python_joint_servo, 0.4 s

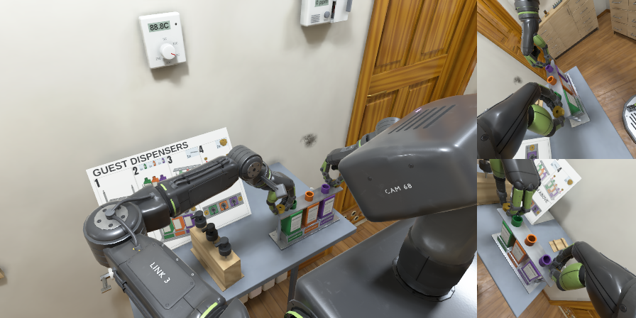R joints 97 82 -91 130 80 -60 27, 401 -269 1045, 0 2 -100, 91 41 0, 0, tips 25 49 118, 23 57 124, 7 64 125, -9 40 59, -21 40 53. L joints 96 23 -92 104 96 -53 -2, 403 -66 1042, 0 0 -100, -13 99 0, 16, tips 17 -34 123, 24 -65 125, 5 -64 125, -9 -40 58, -21 -40 52. Torso joints 451. Base. Camera -63 294 1625, 72 -38 -58, -48 -87 -4
right.servo_j([1.697, 1.440, -1.586, 2.268, 1.390, -1.045, 0.474])
right.gripper.move(0.000)
right.move_thumb(0.025, 0.049, 0.118)
right.move_index(0.023, 0.057, 0.124)
right.move_middle(0.007, 0.064, 0.125)
right.move_ring(-0.009, 0.040, 0.059)
right.move_little(-0.021, 0.040, 0.053)
left.servo_j([1.672, 0.403, -1.597, 1.822, 1.676, -0.918, -0.027])
left.gripper.move(0.016)
left.move_thumb(0.017, -0.034, 0.123)
left.move_index(0.024, -0.065, 0.125)
left.move_middle(0.005, -0.064, 0.125)
left.move_ring(-0.009, -0.040, 0.058)
left.move_little(-0.021, -0.040, 0.052)
torso.move(0.451)
base.move(0.000, 0.000, 0.000)

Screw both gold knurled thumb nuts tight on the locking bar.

right.servo_j([1.682, 1.243, -1.589, 2.390, 1.028, -1.543, 1.491])
right.gripper.move(0.005)
right.move_thumb(0.016, 0.038, 0.123)
right.move_index(0.024, 0.059, 0.124)
right.move_middle(0.007, 0.060, 0.124)
right.move_ring(-0.010, 0.041, 0.057)
right.move_little(-0.021, 0.041, 0.052)
left.servo_j([1.468, 0.233, -1.343, 1.461, 1.971, -1.388, -0.964])
left.gripper.move(0.000)
left.move_thumb(0.014, -0.050, 0.117)
left.move_index(0.022, -0.050, 0.120)
left.move_middle(0.006, -0.053, 0.120)
left.move_ring(-0.010, -0.041, 0.057)
left.move_little(-0.021, -0.042, 0.051)
torso.move(0.456)
